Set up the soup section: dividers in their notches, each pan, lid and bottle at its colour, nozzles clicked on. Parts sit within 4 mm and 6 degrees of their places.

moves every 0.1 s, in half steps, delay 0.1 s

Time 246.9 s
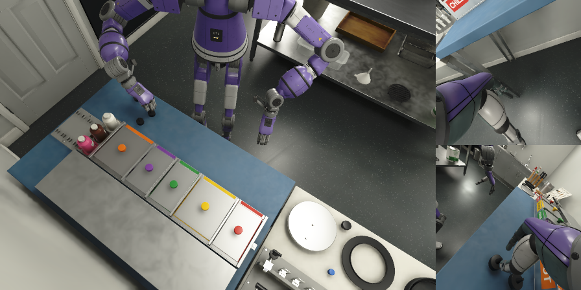C563 R424745421500600500582500443013t515527624i515567626m506544575r490540566e387693504 L559785414504597524516475596096t515512623i521394624m504394625r487393622e613686455

R500540500t500505499i500495499m500500499
R500534500t500502500i500497500
R500520500t500503499i500496499
R500508500t501507498i501492498m500500498r500500498
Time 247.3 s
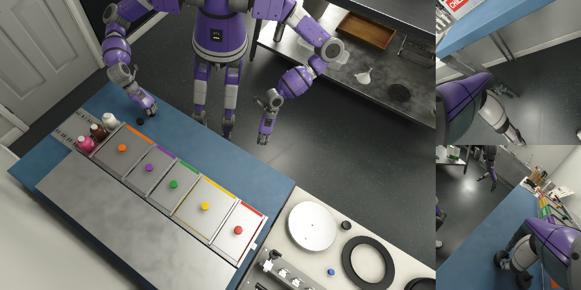C563 R424752421500600500582500443008t515530624i515562625m506543574r490540566e389696504 L558785414504597524516475596096t515512623i521394624m504394625r487393622e613686455

Rt500500501i500501500m500500501r500500501
Rt500499501i500501501m500500501r500500501
Rt500501501i500499501
Rt500505500
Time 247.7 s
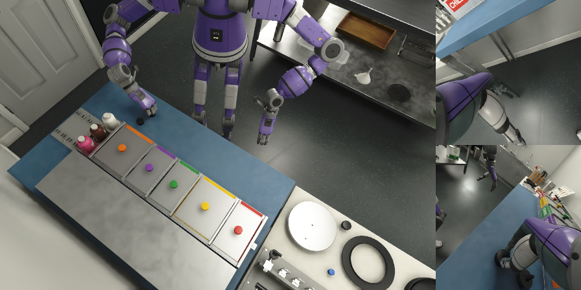C563 R424752421500600500582500443005t515532624i516560625m506543574r490540566e389696504 L558785414504597524516475596096t515512623i521394624m504394625r487393622e613686455

Rt500505500i500495500
Rt500504499i500496499
Rt500508497i501492497m500500498r500500498
Rt501509497i502491497m500500497r500500497
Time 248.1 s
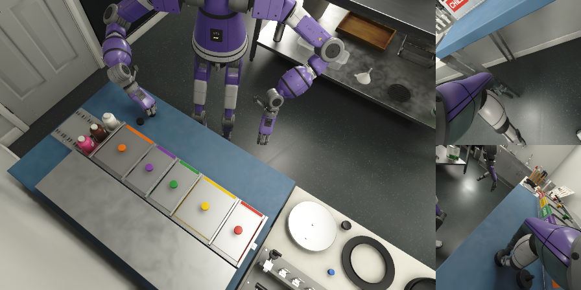C563 R424752421500600500582500443000t515536624i516557625m506544574r490540566e389696504 L558785414504597524516475596096t515512623i521394624m504394625r487393622e613686455

Rt501511497i502490497m500500497r500500497
Rt501511497m500500497r500500497
Rt501512496i501488496m500500497r500500497
Rm500500497r500500497
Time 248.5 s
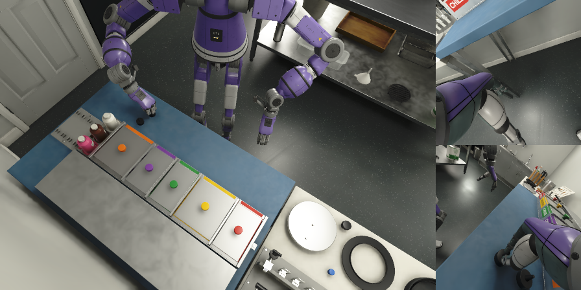C563 R424752421500600500582500443000t515537624i516556625m506544570r490540561e389696504 L558785414504597524516475596096t515512623i521394624m504394625r487393622e613686455

R500496500
R500480500t502512496m500500497r500501497
R500458500
R499430498
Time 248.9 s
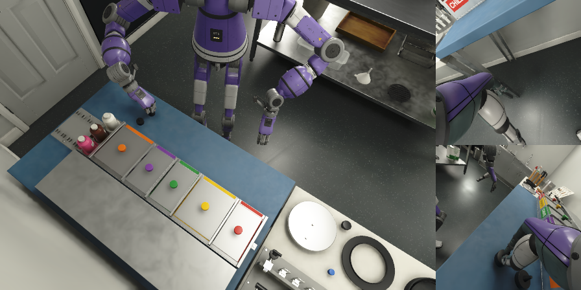C563 R424748421500600500582500443000t515537624i516556625m506544566r490541558e388694504 L558785414504597524516475596096t515512623i521394624m504394625r487393622e613686455

R495410496i502488495m500500497r500501498e478466494
R486402490502504499500
R476402483502508499500
R460412472502510499500m500501499r500501499
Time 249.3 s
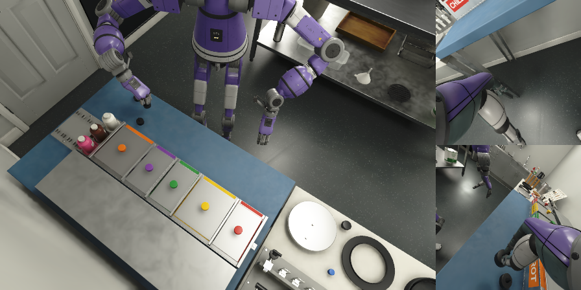C563 R421728419500600500581500441000t515537624i516556625m507544564r490542556e383686502 L559785414504597524516475596096t515512623i521394624m504394625r487393622e613686455

R446420462500514500500
R432440453499518498500
R423456447500522497500
R415472443500524497500
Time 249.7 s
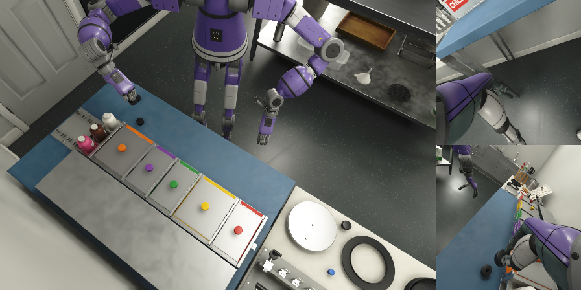C563 R408715410502600500573499431000t515537624i516556625m507545563r490543555e380680496 L559785414504597524516475596096t515512623i521394624m504394625r487393622e613686455

R414480441499524498500
R419484445500522500500
R427488449500520500500
R449506463500514500500
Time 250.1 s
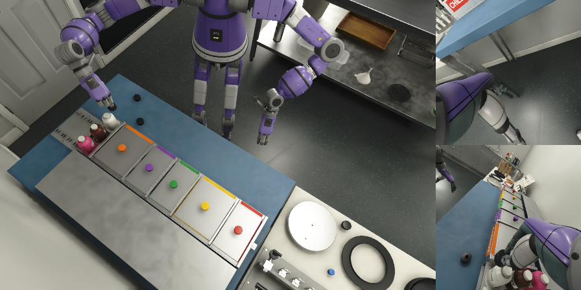C563 R390711399503600500561498421000t515537624i516556625m507545563r490543555e380680487 L558785414504597524516475596096t515512623i521394624m504394625r487393622e613686455

R472522481500508500500
R490518493
hold
hold
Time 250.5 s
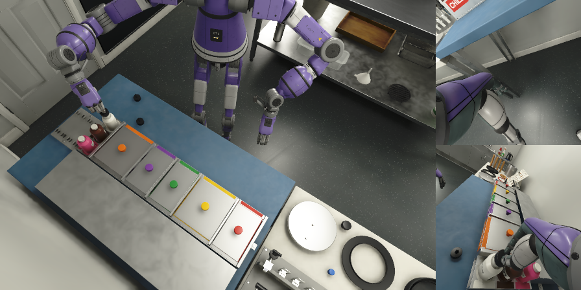C563 R387714396503600500558498419000t515537624i516556625m507545563r490543555e381681484 L558785414504597524516475596096t515512623i521394624m504394625r487393622e613686455

hold
R501510502
R501518502
R501522502
R500518500
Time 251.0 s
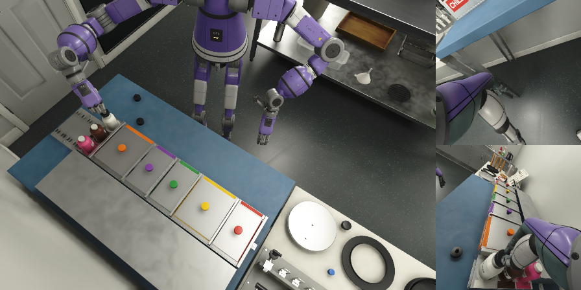C563 R387716396503600500558498419000t515537624i516556625m507545563r490543555e381682485 L558785414504597524516475596096t515512623i521394624m504394625r487393622e613686455

hold
hold
hold
R502508499501500504500
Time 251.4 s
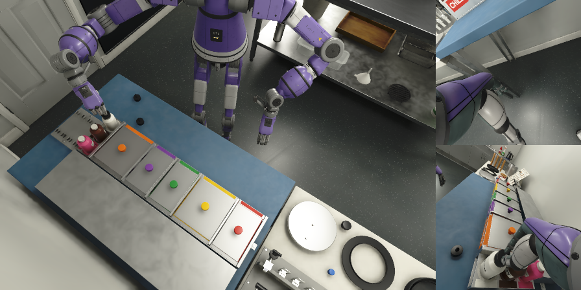C563 R387718396503600500558498419000t515537624i516556625m507545563r490543555e382683485 L558785414504597524516475596096t515512623i521394624m504394625r487393622e613686455

R503514498500500507500
R503518498
R502524499
R502530499
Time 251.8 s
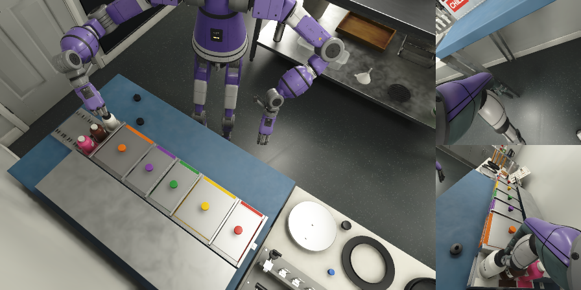C563 R387719396500600499558499418000t515536624i516555625m507545563r490543555e382683485 L559785414504597524516475596096t515512623i521394624m504394625r487393622e613686455

R502536499
hold
R500532500
R500520500
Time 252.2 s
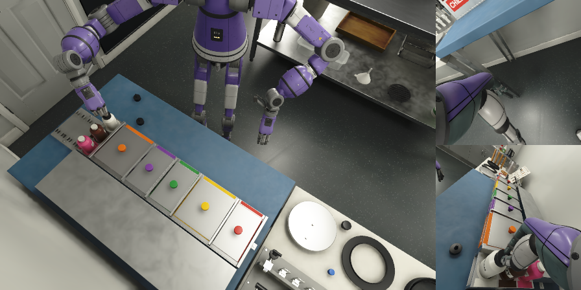C563 R387720396500600499558499418000t515536624i516555625m507545563r490543555e382683485 L559785414504597524516475596096t515512623i521394624m504394625r487393622e613686455

R500506500
R500492500
R500482500
R500480500
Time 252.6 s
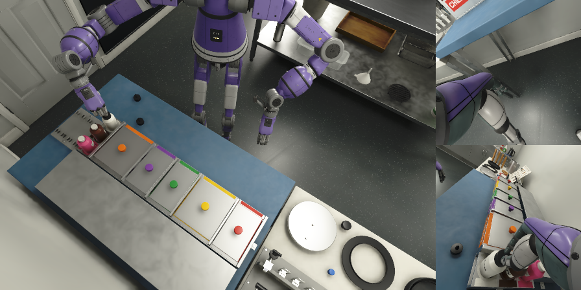C563 R387718396500600500558500419000t515536624i516555625m507545563r490543555e382683485 L558785414504597524516475596096t515512623i521394624m504394625r487393622e613686455

hold
hold
hold
R500500500
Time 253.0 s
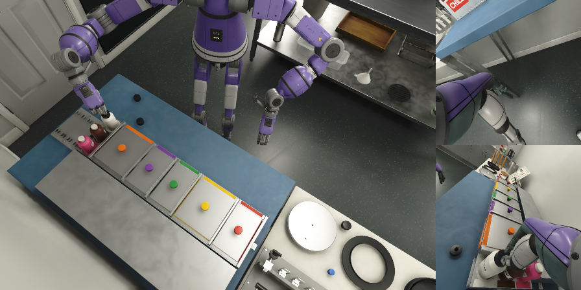C563 R387717396500600500558500419000t515536624i516555625m507545563r490543555e381682485 L558785414504597524516475596096t515512623i521394624m504394625r487393622e613686455

hold
hold
hold
hold
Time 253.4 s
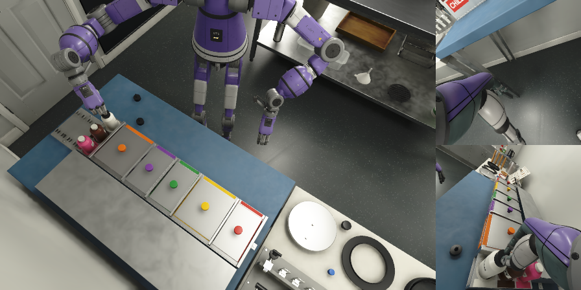C563 R387717396500600500558500419000t515536624i516555625m507545563r490543555e381682485 L558785414504597524516475596096t515512623i521394624m504394625r487393622e613686455

R500508500
R500516500t501510497i502491497
R500514500t500503499i500497499
Rt500499500i500501500
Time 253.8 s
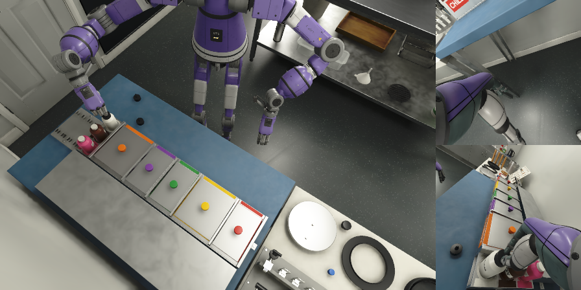C563 R387719396500600500558500419000t515536624i516556625m507545563r490543555e382683485 L558785414504597524516475596096t515512623i521394624m504394625r487393622e613686455

Rt500499500
Rt500498500i500502500
Rt500498500i499502500
Rt500495500i499505500m500500502r500499502
Ri499505500m500501504r500499505
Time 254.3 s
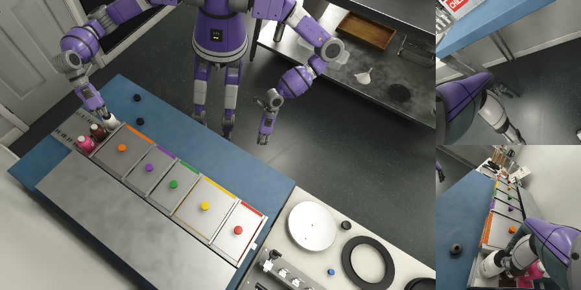C563 R387719396500600500558500419005t515532624i516559625m507545563r490543556e382683485 L558785414504597524516475596096t515512623i521394624m504394625r487393622e613686455

Ri499505500m500499506r500497506
Rt500499500m500499503r500498506
R500498500m500498505r500499505
R500480500m500499505r500500504
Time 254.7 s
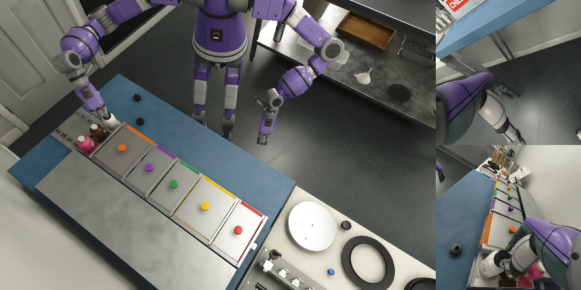C563 R387719396500600500558500419010t515529624i515564625m507544569r490540564e382683485 L558785414504597524516475596096t515512623i521394624m504394625r487393622e613686455

R500462500m500500505
R500456500
R501462502
R500476500
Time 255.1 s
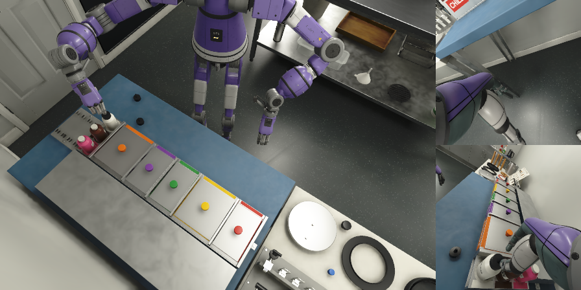C563 R387711396500600500558500419010t515529624i515564625m507544574r490540566e381680484 L558785414504597524516475596096t515512623i521394624m504394625r487393622e613686455

hold
R500500500
hold
R501498502
R504492512
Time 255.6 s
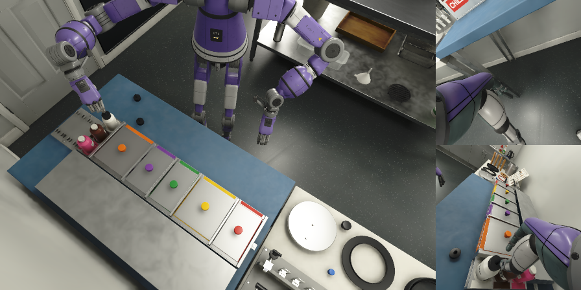C563 R387710396500600500558500419010t515529624i515564625m507544574r490540566e380680484 L558785414504597524516475596096t515512623i521394624m504394625r487393622e613686455

R510488527t500498500i500503500
R516502553500498500500
R524518571500496500500i500502500
R532526586500494500500e504508585
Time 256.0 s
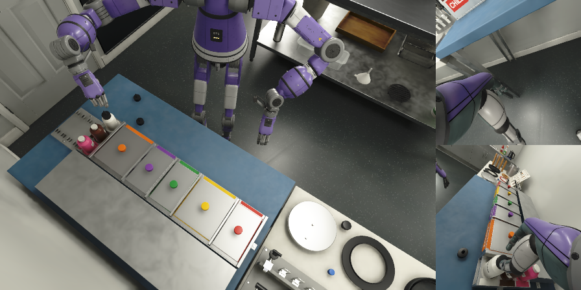C563 R391710406500600500559500419013t515527624i515567625m507544574r490540566e378676496 L558785414504597524516475596096t515512623i521394624m504394625r487393622e613686455

R532528590502494499500e522540583
R530532594502494499500
R530534594502494499500
R528540591
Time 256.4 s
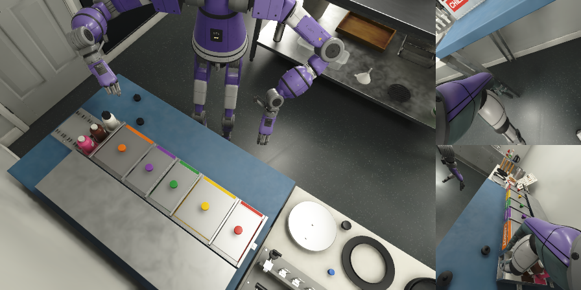C563 R398716425500600499562499422013t515527624i515567625m507544574r490540566e385686513 L558785414504597524516475596096t515512623i521394624m504394625r487393622e613686455

R528548583503496500500
R524562571503494500500
R518572553
R512580538
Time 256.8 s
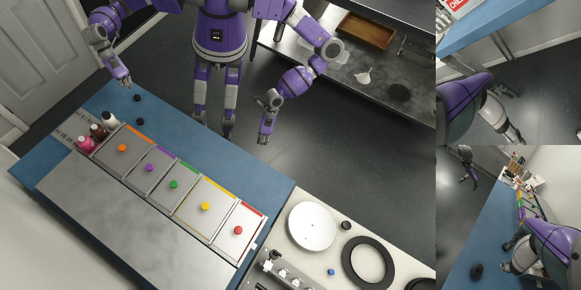C563 R403729440500600500565500424013t515527624i515567625m507544574r490540566e397694527 L559785414504597524516475596096t515512623i521394624m504394625r487393622e613686455

R509578523
R504568512
R502550503500498500500
R500526500
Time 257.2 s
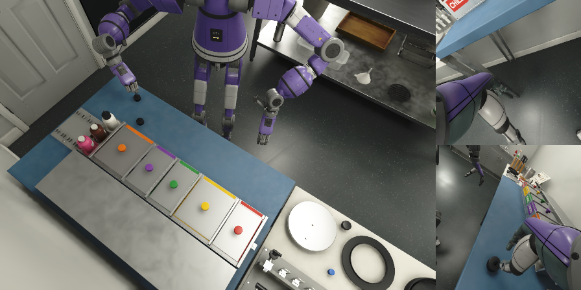C563 R404742443500600500565500424013t515527624i515567625m507544574r490540566e402698530 L558785414504597524516475596096t515512623i521394624m504394625r487393622e613686455

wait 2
R500500500
R500502500
R500518500
R500536500t500503500i500499500
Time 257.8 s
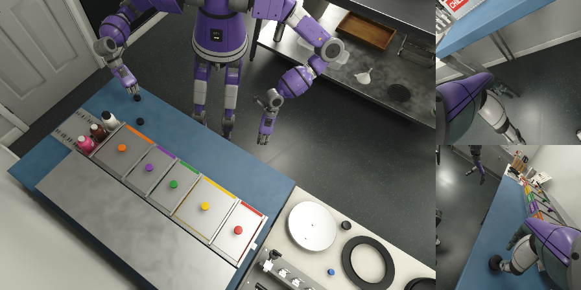C563 R404744443500600500565500424013t515527624i515567625m507544574r490540566e402698530 L558785414504597524516475596096t515512623i521394624m504394625r487393622e613686455

R500542500
R500536500t501507499i501495499m500500499r500500499
R500522500t500501500i500497500m499500500r500500501
Rt500503499i500497499r500501500
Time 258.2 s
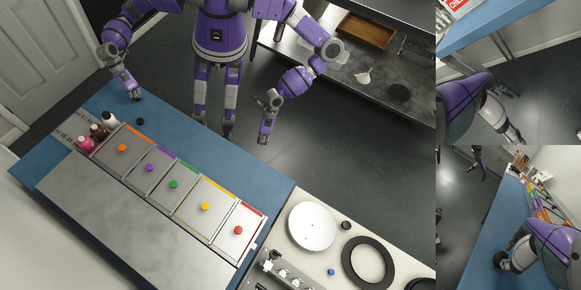C563 R404752443500600500565500424007t515532624i516564625m507544574r490540565e404700530 L558785414504597524516475596096t515512623i521394624m504394625r487393622e613686455

Rt500498501i499501501r500500501
Rt500501500i500499500
Rt501505499i501495499m500500498r500500498
Rt500504500i500497500m501500500r500500499
Rt500503501i500498501m500500501
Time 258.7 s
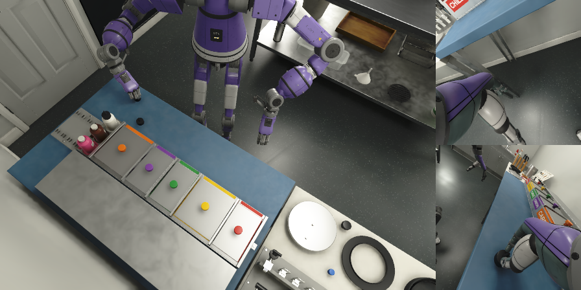C563 R404752443500600500565500424002t516535624i516560625m506544573r490540565e404700530 L558785414504597524516475596096t515512623i521394624m504394625r487393622e613686455

Rt500502501i500498501r500500501
Rt499504500i500496500
Rt499506500i500494500
Rt500503499i500497499
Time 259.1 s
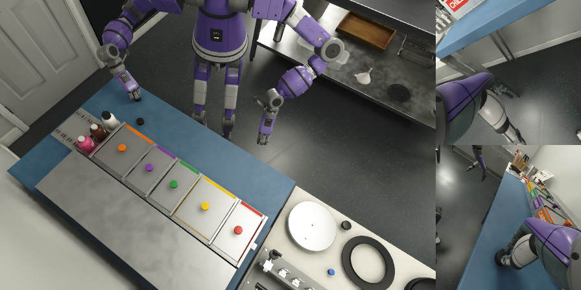C563 R404752443500600500565500424000t515537625i516558626m506544574r490540566e404700530 L558785414504597524516475596096t515512623i521394624m504394625r487393622e613686455

Rt501507497i501493497m500500498r500500499
Rt502512495i502488495m500500497r500500497
Rt502513495i502488495m500500497
Ri502488496m500500497r500500497
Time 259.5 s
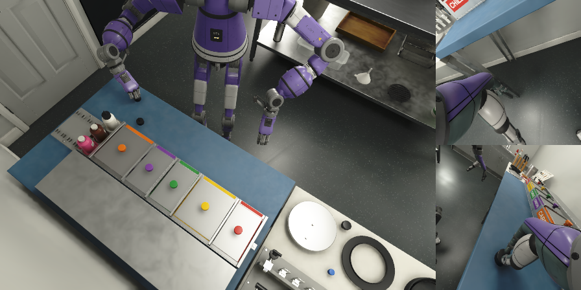C563 R404752443500600500565500424000t515538624i516557625m506544572r490540563e404700530 L558785414504597524516475596096t515512623i521394624m504394625r487393622e613686455

Rm500500497r500500497
Rm500500497
Rm500500497r500500497
R500498500
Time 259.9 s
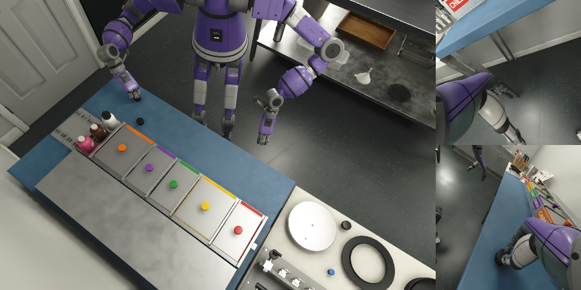C563 R404752443500600500565500424000t515538624i516557625m506544568r490540560e404700530 L558785414504597524516475596096t515512623i521394624m504394625r487393622e613686455

R500482500m500500497r500501497
R500460500
R500434500m500500497r500501498
R500412500
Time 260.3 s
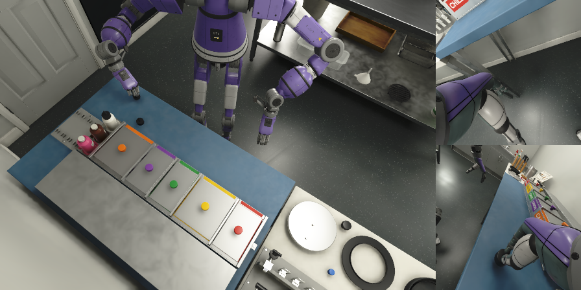C563 R404744443500600500565500424000t515538624i516557625m506544565r490541557e402698530 L558785414504597524516475596096t515512623i521394624m504394625r487393622e613686455

R499400496m500501497r500501499
R496396491
R490398480
R486404466499502498500
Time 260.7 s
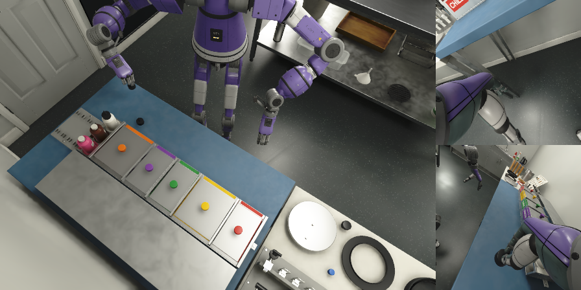C563 R403723441500600500565500424000t515538624i516557625m506545563r490542556e395692528 L559785414504597524516475596096t515512623i521394624m504394625r487393622e613686455

R477416447499504498500
R471428432
R467446420502504499500
R464464412
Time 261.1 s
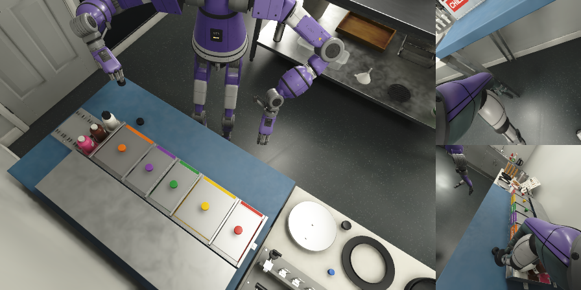C563 R397707428501600500563500423000t515538624i516557625m506545562r490542556e383681514 L558785414504597524516475596096t515512623i521394624m504394625r487393622e613686455

R463480414499504498500
R466490418
R472498429497504500500e473402448
R476500449
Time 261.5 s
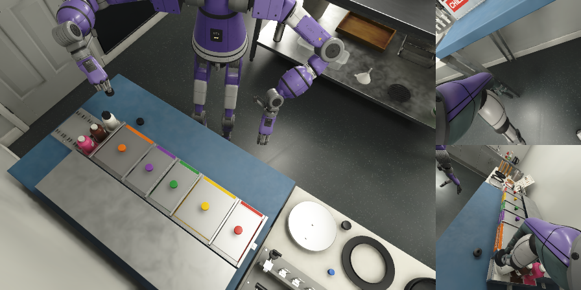C563 R390704411502600500562499421000t515538624i516557625m506545562r490542556e375662501 L558785414504597524516475596096t515512623i521394624m504394625r487393622e613686455

R477502465497504500500
R482504468
R487504468
R488500467
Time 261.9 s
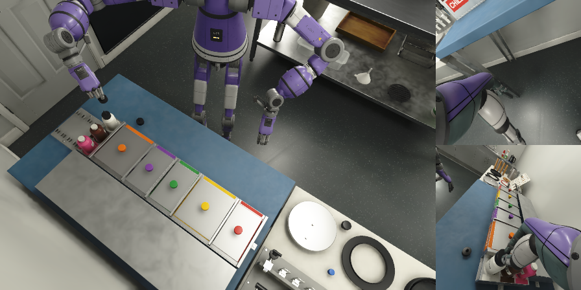C563 R386704404502600499560498420000t515538624i516557625m506545562r490542556e376666494 L558785414504597524516475596096t515512623i521394624m504394625r487393622e613686455

R486500460498502501500
R475502437498504501500
R465508420500504500500
R466524418
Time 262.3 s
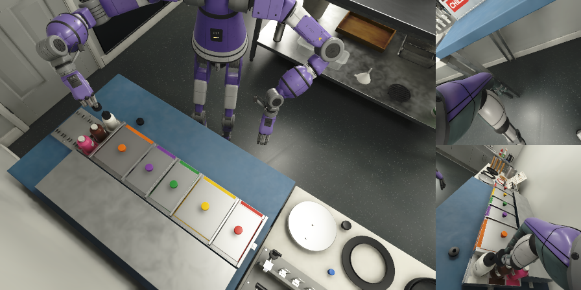C563 R381705392502600499559498419000t515538624i516557625m506545562r490542556e379674479 L558785414504597524516475596096t515512623i521394624m504394625r487393622e613686455

R475540434500502500500
R486546463
R493538490
R497522500
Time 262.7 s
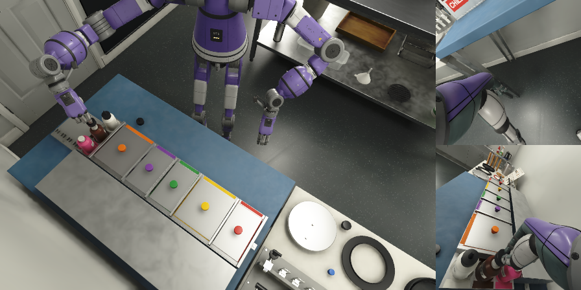C563 R377713383503600499558498419000t515538624i516557625m506545562r490542556e384678469 L558785414504597524516475596096t515512623i521394624m504394625r487393622e613686455

hold
hold
hold
R500510503
R500518503
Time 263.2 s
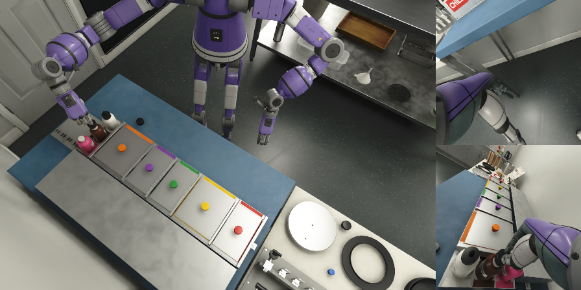C563 R377714383502600499558498419000t515538624i516557625m506545562r490542556e384678469 L559785414504597524516475596096t515512623i521394624m504394625r487393622e613686455

R498520501
R499516498
hold
hold
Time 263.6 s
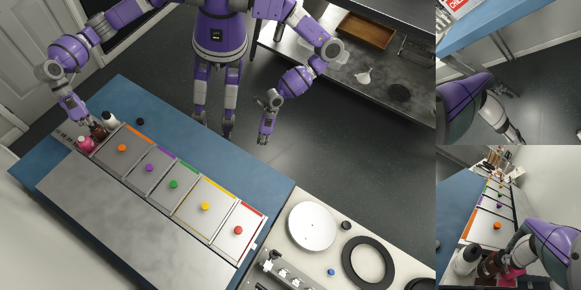C563 R377718383502600499558498419000t515538624i516557625m506545562r490542556e384679469 L558785414504597524516475596096t515512623i521394624m504394625r487393622e613686455

hold
R503508498502500503500
R505514494502500506500
R504518492
